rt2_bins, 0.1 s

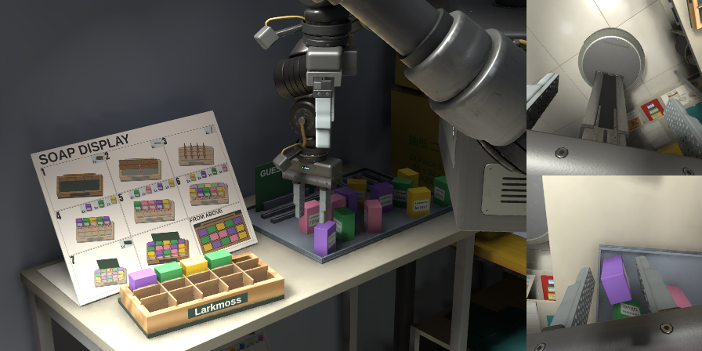R 358 -358 107, 1 0 -100, 89 -45 0, 44. L 313 51 428, 0 0 -100, 0 -100 0, 110. Base. Camera 259 1253 821, 11 -92 -36, -99 -11 -2

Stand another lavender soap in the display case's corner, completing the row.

0 124 124 125 128 128 128 152 128 128 128 128 128 128 0 128 128 128
